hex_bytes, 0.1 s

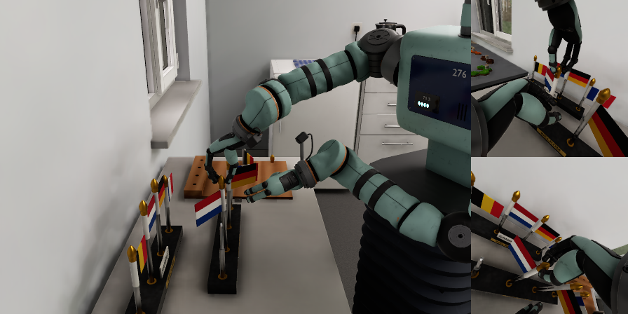R -34 384 802, -1 100 1, -92 -1 40, 14, tips 12 27 104, 20 53 105, 5 53 104. L 34 436 839, -68 53 50, 59 0 80, 13, tips 13 -27 104, 18 -52 105, 4 -52 105. Base. Camera 589, 0 38 92, 100 1 0

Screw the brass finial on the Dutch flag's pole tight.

8087FF7FD8057F662BB778067DF800800816800800816800800800800800800800D42800800800800800800800800800800800800
